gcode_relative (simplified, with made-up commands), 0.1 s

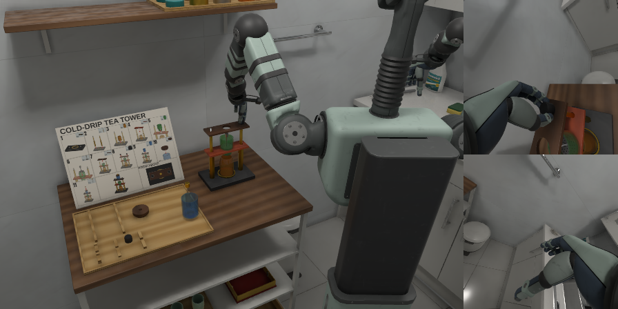R 419 -237 428, 0 0 -100, 100 0 0, 81, tips 13 -10 103, 18 89 104, 3 90 105, -11 90 102. L 526 336 251, -1 3 -100, -99 15 1, 16, tips 11 -25 104, 21 -53 106, 5 -53 105, -8 -35 48. Base. Camera -768 359 879, 85 1 -52, 1 -100 0

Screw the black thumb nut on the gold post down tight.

T2 G91 G1 X0.0 Y0.0 Z0.0 A-0.1 B0.2 C-11.6 S1.5
